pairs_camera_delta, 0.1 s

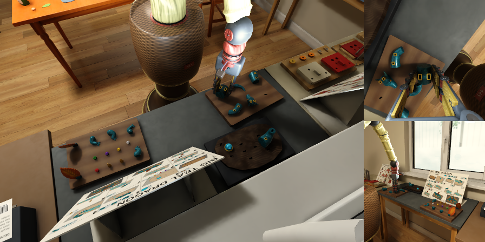R 175 -133 811, 1 51 86, -87 -42 26, 40. Camera 694, -2 -51 -86

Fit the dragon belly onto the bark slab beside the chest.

position x=+0 y=-3 z=-9 grip=-9
